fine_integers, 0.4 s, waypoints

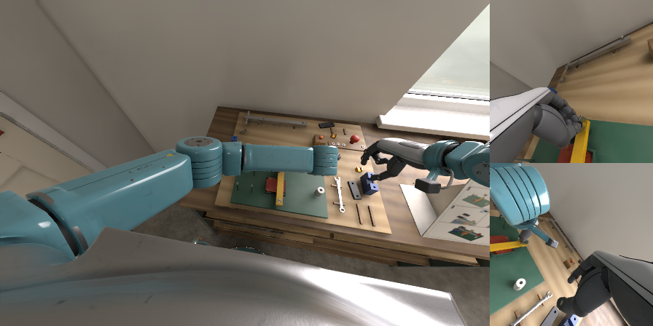R 411 -290 199, 0 0 -100, 94 35 0, 19, tips 15 23 124, 15 71 126, 7 43 74. L 454 -70 68, 0 0 -100, -71 -70 0, 0, tips 18 -42 120, 22 -57 124, 7 -52 121. Base. Camera 130 11 587, 53 9 -84, 17 -99 0
41053,-29009,19950,17952,25746,7,1920,1504,2278,12440,1523,7058,12582,662,4338,7358,45395,-6962,6804,-28923,12145,6,0,1810,-4202,12044,2167,-5672,12360,717,-5230,12107,0,0,0

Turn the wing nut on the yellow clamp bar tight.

41076,-28980,19951,17955,25750,-1,1946,1517,2262,12442,1520,7111,12578,657,4289,7287,45476,-6785,6671,-28478,13425,59,0,1627,-4091,12175,2253,-5553,12383,647,-5624,12340,8,-71,-2
